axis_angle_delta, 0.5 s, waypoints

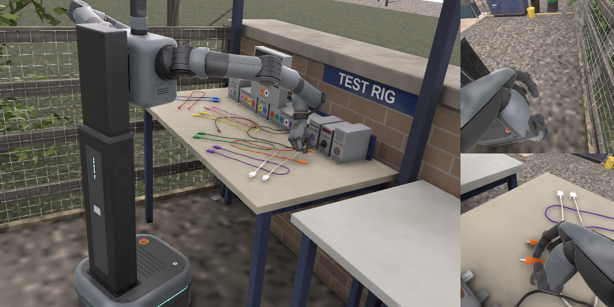R 493 -525 871, 21 -43 -88, -97 -1 -22, 0, tips 16 33 108, 25 54 110, 6 44 67, -13 40 58. L 280 439 989, 5 47 -88, 97 19 15, 19, tips 17 -22 108, 26 -70 109, 6 -44 75, -13 -40 67. Base. Camera -948 -1326 1568, 70 59 -41, 67 -74 7

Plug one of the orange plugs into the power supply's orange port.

right position: -4.1 1.6 2.4; gripper: 0.0; thumb: 0.3 1.3 -0.6; index: -0.1 -1.2 -0.8; middle: 0.0 0.1 -0.3; ring: 0.0 0.3 -0.2
left position: 0.0 0.0 0.0; gripper: 1.9; thumb: 0.0 0.0 0.0; index: 0.0 0.0 0.0; middle: 0.0 0.0 0.0; ring: 0.0 0.0 0.0
base: 0.0 0.0 0.0
